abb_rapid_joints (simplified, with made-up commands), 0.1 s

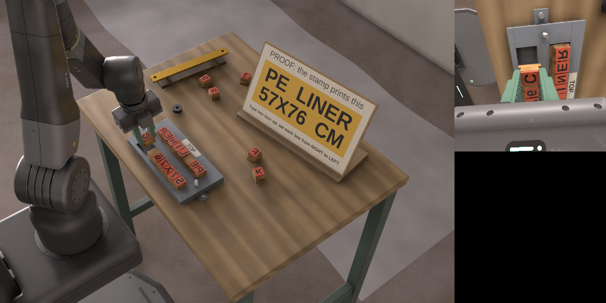R joints -39 24 128 -11 23 -41, 332 117 64, 12 0 -99, 99 0 12, 26. Torso joints 429. Base. Camera -72 -790 1114, 39 53 -75, 81 -59 0
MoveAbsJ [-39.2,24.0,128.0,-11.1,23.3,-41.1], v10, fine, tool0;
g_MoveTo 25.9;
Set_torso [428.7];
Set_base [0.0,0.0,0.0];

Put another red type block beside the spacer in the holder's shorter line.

MoveAbsJ [-39.2,25.3,128.3,-11.9,21.8,-40.2], v60, fine, tool0;
g_MoveTo 12.9;
Set_base [0.0,0.1,0.0];
